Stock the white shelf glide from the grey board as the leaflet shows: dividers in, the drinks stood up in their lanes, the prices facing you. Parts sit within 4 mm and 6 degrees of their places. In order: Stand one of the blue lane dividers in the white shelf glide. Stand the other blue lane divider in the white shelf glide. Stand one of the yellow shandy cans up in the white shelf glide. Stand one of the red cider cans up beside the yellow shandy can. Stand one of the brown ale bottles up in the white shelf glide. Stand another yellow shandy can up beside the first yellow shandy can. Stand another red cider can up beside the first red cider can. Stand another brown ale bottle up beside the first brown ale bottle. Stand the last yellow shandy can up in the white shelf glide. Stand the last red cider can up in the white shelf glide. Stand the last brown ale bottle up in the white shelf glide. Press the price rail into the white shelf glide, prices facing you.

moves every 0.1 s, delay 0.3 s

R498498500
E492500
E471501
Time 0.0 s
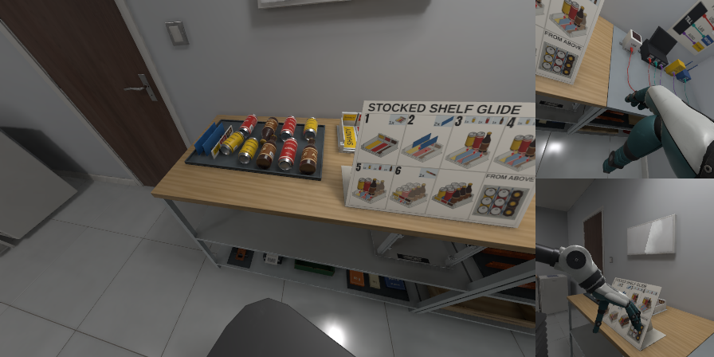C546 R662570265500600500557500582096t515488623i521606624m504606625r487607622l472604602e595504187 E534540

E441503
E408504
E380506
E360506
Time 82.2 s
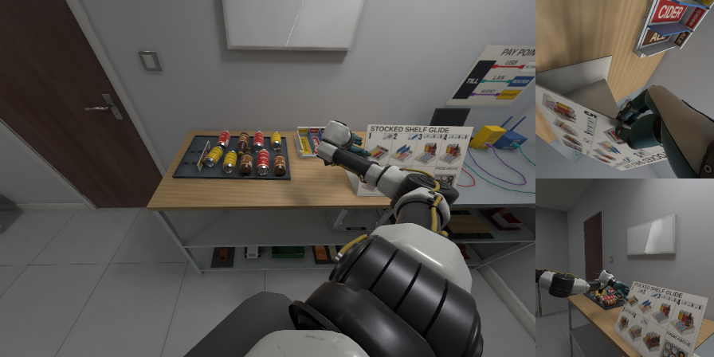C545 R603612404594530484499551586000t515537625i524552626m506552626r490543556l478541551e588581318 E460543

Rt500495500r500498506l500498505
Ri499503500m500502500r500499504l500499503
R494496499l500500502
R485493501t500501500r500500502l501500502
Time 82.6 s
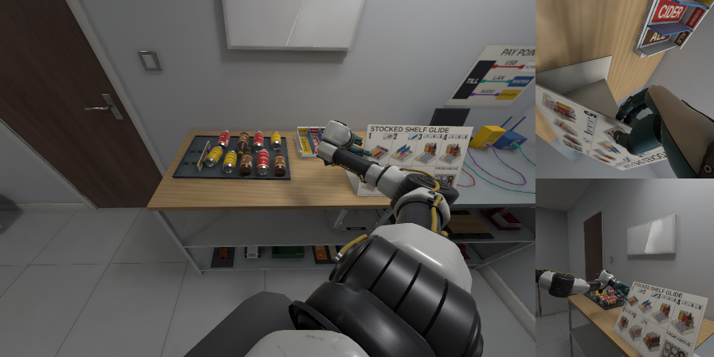C545 R603612404594530484499551586019t515529624i525562625m506563625r490541558l478540552e588581318 E460543

R475491502t500489500i500512500m500512500
R468490503500499500500t500477500i500524500m500524500r500500502
R463492503499496502500r500500502l500500502
R460496503498491506500r500500502
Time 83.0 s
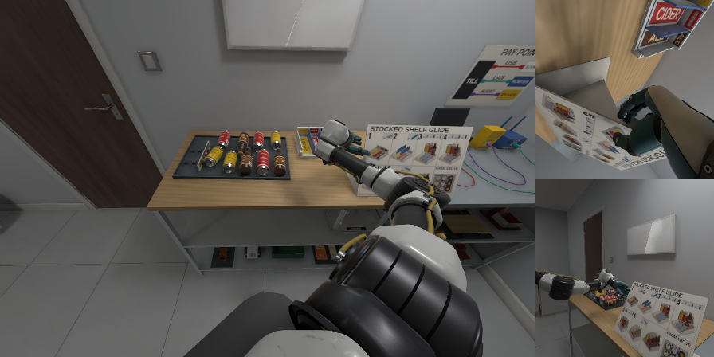C545 R601611405594530484499550586022t515528624i524565625m506565625r490540562l478539556e584587319 E460543

R459499503497488509500r500500502
R459501502497486511500l500500501
R459502503497486511500
R459502503497486511500
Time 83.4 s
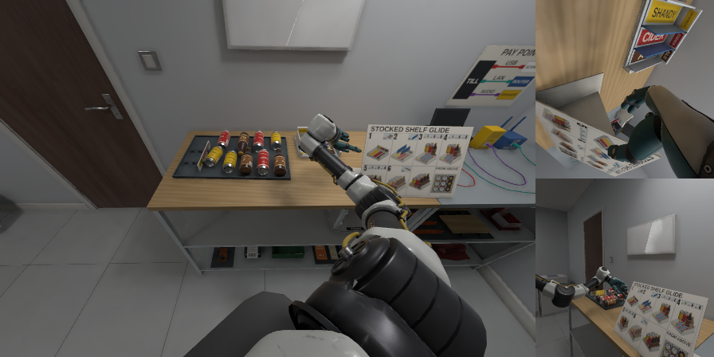C545 R586609407594534490491551585067t515506625i524589625m506588625r490540565l479539559e573598322 E460543

R459502503497486511500
R458501503497486511500
R459501503497487511500
R459501504496486511500
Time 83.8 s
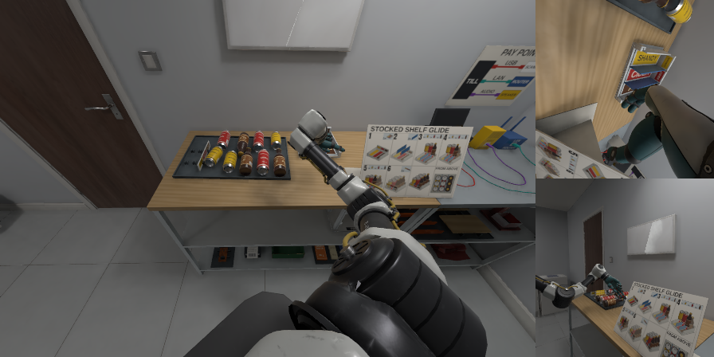C545 R569611409588548506466552579069t515505624i524589625m506589625r490540566l478539559e569600323 E460543

R459501504496486511500
R460502503497486511500
R460502503497486512500
R460501503497486512500
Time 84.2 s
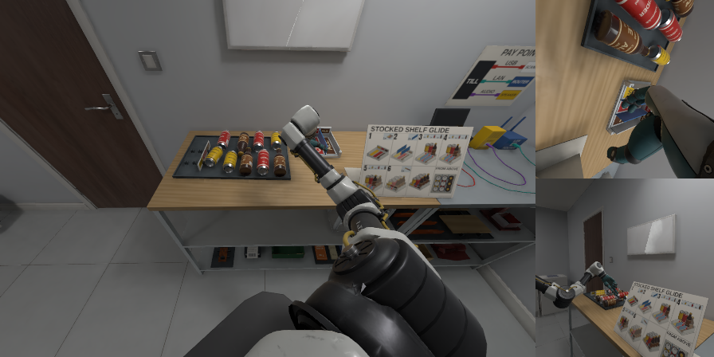C545 R551613412576561520444548567069t515505624i524589625m506589625r490540566l478539559e562603325 E460543

R460501504497486511500
R461502504497486511500
R460502504497486511500
R461502504497486511500
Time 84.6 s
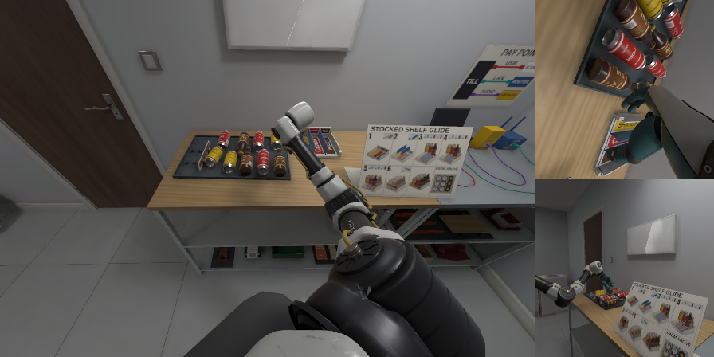C545 R534615414560574531424540551069t515505624i524589625m506589625r490540566l478539559e555604327 E460543

R461502504497486511500
R460502504497486511500
R460501504497486511500
R461501504497487511500
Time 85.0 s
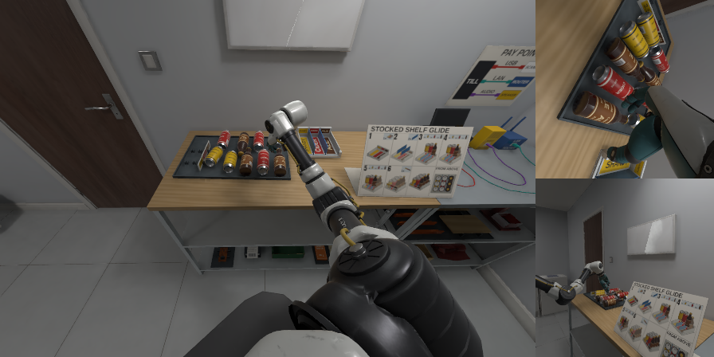C545 R517617417541583537410530533069t515505624i524589625m506589625r490540566l478539559e547605330 E460543

R461502504497487511500
R461502504497486511500
R466502503498488510500
R473501502498490508500
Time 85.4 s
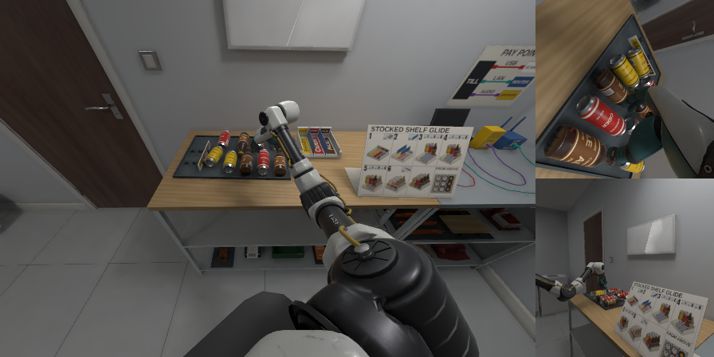C545 R499619419520590539402516513069t515505624i524589625m506589625r490540566l478539559e537603332 E460543

R483500501499494506500
hold
hold
hold
